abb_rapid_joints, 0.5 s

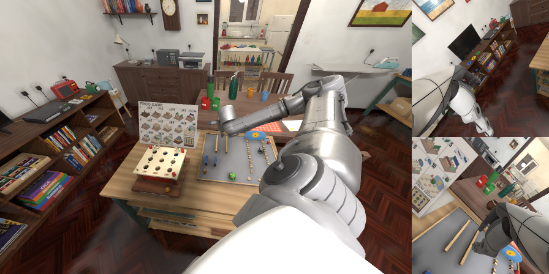R joints 36 92 -70 117 33 -62 102, 532 -563 167, -5 -7 -100, 75 -66 2, 17, tips 15 27 134, 17 74 136, 6 47 80, -11 44 71. L joints 119 129 -87 132 -86 84 -137, 353 418 492, -1 0 -100, -97 -26 1, 104, tips 9 10 133, 25 -112 135, 6 -113 135, -11 -113 131. Torso joints 793. Base. Head -42 42. Camera 115 -56 719, 55 -50 -67, -67 -74 0
T_ROB_R: MoveAbsJ [36.4,92.3,-70.1,117.5,32.6,-62.1,101.9], vmax, fine, tool0;
T_ROB_R: g_MoveTo 17.0;
T_ROB_R: Set_thumb [14.7,27.4,134.4];
T_ROB_R: Set_index [16.5,74.5,135.5];
T_ROB_R: Set_middle [6.4,46.7,79.8];
T_ROB_R: Set_ring [-11.0,43.6,71.2];
T_ROB_L: MoveAbsJ [119.1,128.6,-87.1,132.5,-85.5,84.3,-137.3], vmax, fine, tool0;
T_ROB_L: g_MoveTo 103.7;
T_ROB_L: Set_thumb [8.8,9.9,133.1];
T_ROB_L: Set_index [24.9,-112.5,134.8];
T_ROB_L: Set_middle [6.5,-112.6,135.3];
T_ROB_L: Set_ring [-11.4,-113.2,131.3];
Set_torso [793.4];
Set_base [0.0,0.0,0.0];
Set_head [-42.0,42.1];

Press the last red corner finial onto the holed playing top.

T_ROB_R: MoveAbsJ [25.0,103.1,-71.5,110.3,30.4,-42.6,105.4], vmax, fine, tool0;
T_ROB_R: g_MoveTo 16.7;
T_ROB_R: Set_thumb [14.9,27.4,134.4];
T_ROB_R: Set_index [16.3,74.1,135.4];
T_ROB_R: Set_middle [6.2,46.9,80.1];
T_ROB_R: Set_ring [-11.0,43.3,71.9];
T_ROB_L: MoveAbsJ [119.1,128.5,-87.2,132.4,-85.6,84.3,-137.2], vmax, fine, tool0;
